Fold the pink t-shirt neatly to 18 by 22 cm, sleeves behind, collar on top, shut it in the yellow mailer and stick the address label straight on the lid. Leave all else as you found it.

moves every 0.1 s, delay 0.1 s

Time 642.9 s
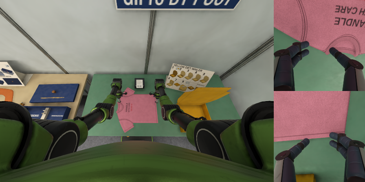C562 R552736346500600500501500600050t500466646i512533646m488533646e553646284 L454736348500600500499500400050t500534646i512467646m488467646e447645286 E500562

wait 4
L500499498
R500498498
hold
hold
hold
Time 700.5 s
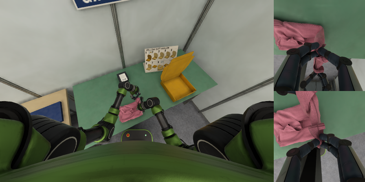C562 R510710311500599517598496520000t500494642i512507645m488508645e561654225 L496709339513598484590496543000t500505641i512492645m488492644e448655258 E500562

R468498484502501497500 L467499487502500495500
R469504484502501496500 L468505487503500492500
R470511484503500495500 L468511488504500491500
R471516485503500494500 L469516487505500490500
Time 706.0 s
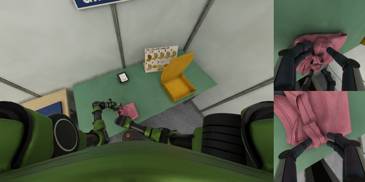C562 R471737292530590531592465515036t500473646i512526647m488525647e547656245 L454736322558582504576445535036t500527646i512474647m488474647e442656247 E500562

R494481496498500504500 L495481496498500505500
R493478495 L494479496497500505500
R493477496499500504500 L494478496497500505500
R494477496499500503500 L495478497497500505500
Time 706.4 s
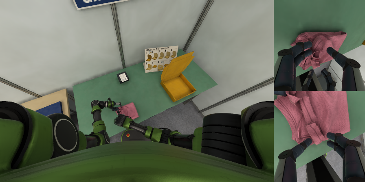C562 R469732291526592529594468516036t500473646i512526647m488526647e548656245 L452731321553585502578450536036t500527646i512474647m488474647e444656244 E500562

R497480497498500504500 L497480497498500506500
R499482498498500504500t500501500i500499500 L500482499498500507500t500499500i500501500m500501500
R502484499497500505500 L503484499497500508500
R504485501497499506500m500499500 L506486501497500509500
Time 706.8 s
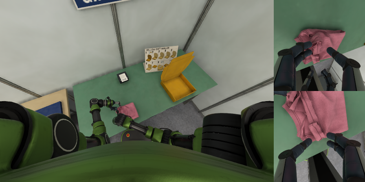C562 R467726291523593528595472516036t500473646i512526647m488526647e550656244 L451725320548588500581456538036t500527646i512474647m488474647e445656240 E500562

R507487502497499506500 L508487502497500509500
R510488503497499506500 L511487504497499509500
R513488505497499506500 L514488505497499510500
R516488506496499506500t500501500i500499500m500499500 L517488506498499510500t500499500i500501500m500501500
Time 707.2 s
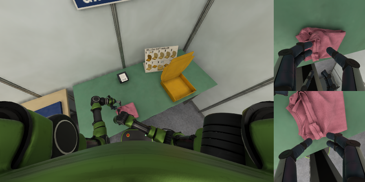C562 R468721291517595525596479518035t500474646i512525647m488525647e553656243 L452721321539592497585465539035t500526646i512475647m488475647e446656238 E500562

R519489507496499506500 L520488507498500510500
R521489508496499506500t500501500 L523488508498500509500
R523490509497499506500 L525489510497500509500
R525490510497499506500t500501500i500499500m500499500 L528490511497499509500i500501500m500501500
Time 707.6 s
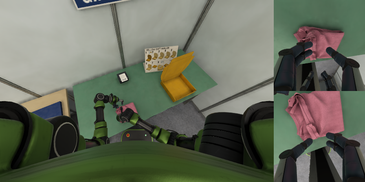C562 R473718293510597521597486520033t500474646i512525647m488524647e558656240 L458718323529595494588475540033t500525646i512475647m488476647e445656236 E500562

R528492511497499506500 L530491512498499510500
R530492512497499506500t500501500 L532491513498499510500t500499500
R532493513497499506500 L534492514498500510500
R533494513497499506500 L535493514497500509500
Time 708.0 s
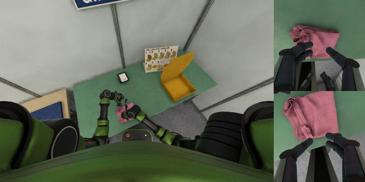C562 R481715297503598517598493521031t500475646i512524647m488524647e563655235 L466716327519598491590486542032t500525646i512476647m488476647e444656239 E500562

R532495513497499506500 L534494514498500508500
R529496512497499505500i500499500 L531495512498499507500i500501500
R523497509 L525496510499500505500
R516498506499500502500 L518497506499500504500
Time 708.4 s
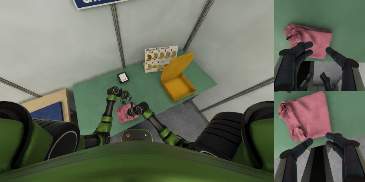C562 R491714301496599514597501522031t500476646i512524647m488524647e564655230 L476714332510599489591496542031t500524646i512476646m488476647e444656245 E500562

R509499503 L510498503
hold
R502500500500500500500
hold
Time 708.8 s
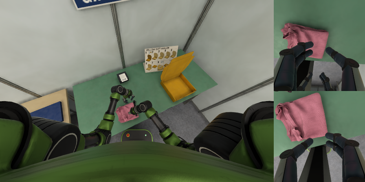C562 R495713303494599513597503522030t500476646i512523647m488524647e564655228 L480713333506599488591500542031t500524646i512477646m488476647e445656248 E500562

hold
hold
R501501499 L501502499
R502504500499499501500 L503505499500500501500
R504509500498498502500 L506510500500499503500
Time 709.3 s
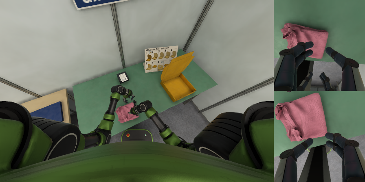C562 R495714303494599513597503522030t500476646i512523647m488524647e564655228 L480713333506599488591500542031t500524646i512477646m488476647e445656248 E500562

R506515501497498503500 L508514500500499504500
R508520502497497503500 L511520500500499505500
R509524503496497504500 L513524500500499506500
R509526503496496504500 L514526499500499507500
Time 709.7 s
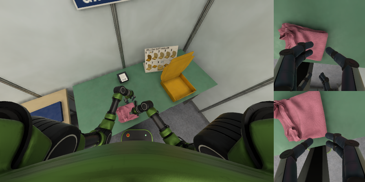C562 R497718303491599510597506525030t500476646i512523647m488524647e563655228 L483718334502599487590504543031t500524646i512477646m488476647e445656249 E500562

R508527502495496505500 L513527499500499508500
R507527502495495505500 L511526500500499508500
R506526501495495505500 L509526500500499507500
R505525501496496505500 L507525500500499507500
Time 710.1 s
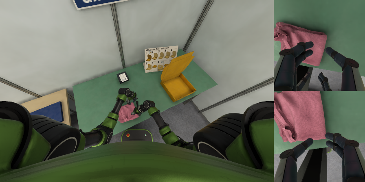C562 R499727304486599504595513529030t500476646i512523647m488524647e560655230 L487727334494599487589511544031t500524646i512477646m488476647e447656252 E500562

R503525500496497504500 L505525499500499506500
R502525499 L503524499
R501524499 L501524499
R500522499 L500523499
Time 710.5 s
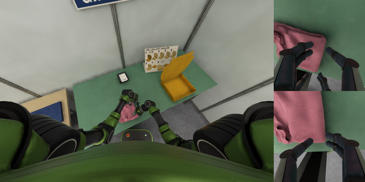C562 R500735304482598499593518531030t500476646i512523647m488524647e557656234 L488735334488598486588517545031t500524646i512477646m488476647e449655255 E500562

R500521499 L500521499
R500519499 L500519498
R500517499 L500516498
R500512499 L500512498
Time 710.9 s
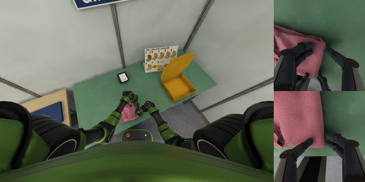C562 R500741304482598499593518531030t500476646i512523647m488524647e556656236 L488741334488598486588517545031t500524646i512477646m488476647e449655257 E500562

R500508499 L500508499
hold
R500502499 Li500499500
R500502499500499500500 L500502499
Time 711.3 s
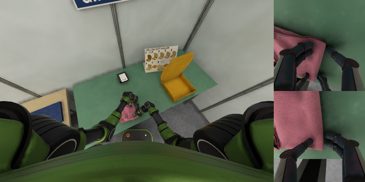C562 R500744304481598499593518531030t500476646i512523647m488523647e556656238 L488744334488598487588517545031t500524646i512477646m488476647e450655258 E500562

hold
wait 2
Lt500498500i500502501m500503500
R498501499t500505499i500497499m500497500 L498501498t500496499i500502500m500504499
R498501498t500513496i500491497m500491498 Lt500488496i500509498m500510497
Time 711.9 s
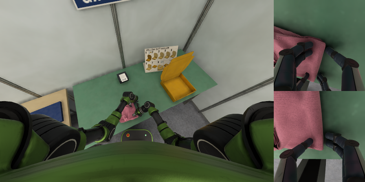C562 R500744305482598499593518532030t500476646i512523647m488523646e556656238 L488744334488598487588517545030t500524646i512477646m488476647e450655259 E500562

R497502498t500515495i500489497m500489497 L497502497t500485494i500511496m500513496
R497501498t500519492i500485495m500485495 Lt500480491i500516494m500518494
Rt500518492i500484495m500485495 L497501498t500483492i500516494m500517494
R498500498t500515493m500487495 L498501498i500513496
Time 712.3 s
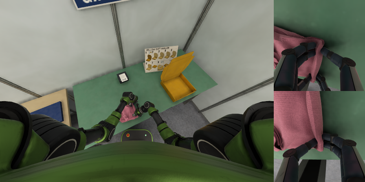C562 R499744304481598499593518532007t500489641i512513644m488513644e556656238 L488744333488598486588517545006t500509640i512486643m488486644e450655258 E500562

R498500498i500487496 L497501498t500488495i500513496m500513496
R497501497i500487495m500488495
R497501497t500514494 L497502498i500513496
R497501497i500487495 L497502498t500487494i500513495m500514495
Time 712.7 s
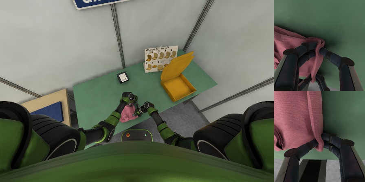C562 R499744304481598499593518532004t500491641i512511644m488512644e556656238 L487744333488598487588517545003t500508640i512487644m488488644e449655258 E500562

R497501498t500515493m500487495 L496502497t500486494i500514495
R497501498 L496503497
Ri500486494 L496503497
R498501498t500515493 Lt500485493i500514495m500514494
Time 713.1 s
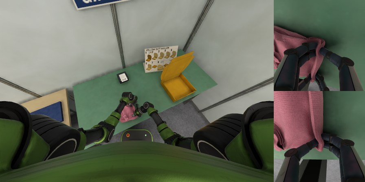C562 R498744304481598499593518532003t500491641i512512644m488512644e556656238 L486744333488598487588517545003t500508641i512488644m488489644e449655257 E500562

Rm500486495
hold
Ri500485494 Li500514494
Rt500516492
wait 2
R499500499 L497502498
R499499499 L497500497
R498496498501500500500 L496498497
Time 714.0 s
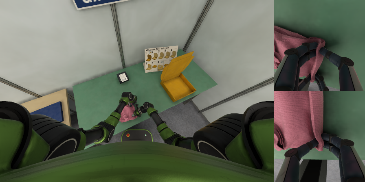C562 R497744303481598499593518532003t500491641i512511645m488512645e556656238 L486744333488598487588517545003t500508641i512488644m488489644e449655257 E500562

R498493498 L496495496501500500500
R497489497502501499500 L495490496
R496486496m500486494 L495486496502500500500m500515494
R495481496502500499500 L495481497502500499500t500485492
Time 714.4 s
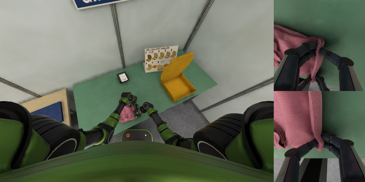C562 R497742303482598500593517532003t500491641i512511645m488511644e557656237 L485742332488598487588517545003t500508641i512488644m488489644e448655255 E500562

R494477496502500499500 L495477496503500499500
R494473496503501499500 L495473497503501499500t500484492
R494471496 L494470497503501499500
R493468496503503500500 L495468498504503499500i500515494
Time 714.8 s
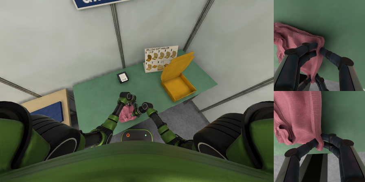C562 R495735302483599502594515532003t500491641i512511645m488511644e558656234 L484735331489599490588514545002t500508641i512488644m488489645e446656250 E500562

R492466497504505500500 L495466498505504499500
R492464497504506500500 L495464498506505499500
R491462497504507500500 L495463498506505499500
R491461497504507500500 L495462498506505499500
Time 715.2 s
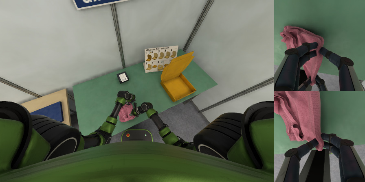C562 R493725301484598507595514528003t500491641i512511645m488511644e561655230 L482725331490599496590511542002t500508642i512489645m488489645e445656245 E500562

R492461497504507500500 L495461498506506499500
R493461497504507500500 L496461498505506499500
R494461497503507501500 L497460498505506499500
R495461497503507500500 L498461498505506498500
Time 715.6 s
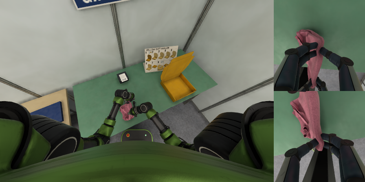C562 R490713301485598512597512521003t500491641i512511645m488511644e564654227 L481713331491600503593507537002t500508642i512489645m488489645e443656241 E500562

R497461498504507500500 L499461499506507498500
R498462499504508499500 L500462500506508498500
R499462500504509499500 L502463500506508498500m500515494
R499463501504509498500 L503463502506509498500
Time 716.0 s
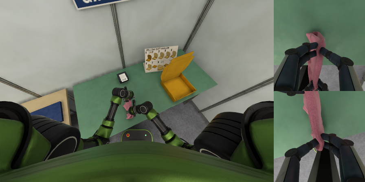C562 R489701301486598517598512514003t500491641i512511645m488511644e567654226 L480701331494599510595503530002t500508642i512489645m488489645e442656239 E500562

R500463503505510498500 L505464503506509497500
R500463504505510498500 L508463505506510497500
R501463506505510498500 L510464507506510497500
R501463506504509498500 L512463508506510497500
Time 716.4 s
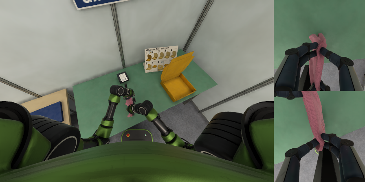C562 R489690302490597523600509504002t500492641i512511645m488511644e568654226 L482690333498599517598499521002t500508642i512489645m488490645e443656239 E500562

R502464507504509498500 L513464509506510497500
R503465508504509498500 L514465510505510497500
R504467508504509498500 L514467510505509497500
R504470508504508498500 L514471510505508498500
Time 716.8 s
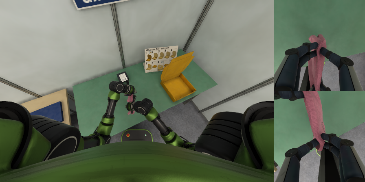C562 R490679305495596528600507495002t500492641i512511645m488511644e567654229 L486679336503597522599495510002t500508642i512489645m488490645e444656243 E500562

R504474507504507498500 L513474508504507498500
R503479505503506498500 L511479507504506498500
R502483504502505499500 L510483505503505498500t500483492
R502487503502504499500 L507487504
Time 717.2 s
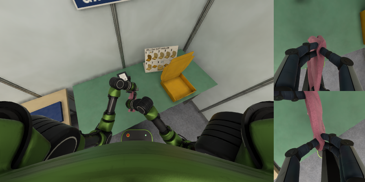C562 R491671307499595531599505487002t500492641i512511645m488511644e565655231 L490671339507596526600492502001t500508642i512489645m488490645e446656249 E500562

R502491502 L505491502i500515494
L503495501501501500500t500483491m500515493
hold
hold
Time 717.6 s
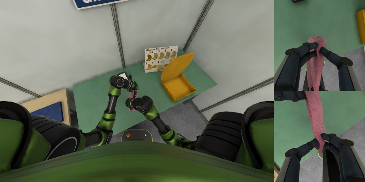C562 R492668308500595532599505484002t500492641i512511645m488511644e564655233 L492668340508596528600491500001t500508642i512489645m488490645e446656251 E500562

L500499499
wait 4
R499499498 L499500499
hold
hold
Ri500485493
hold
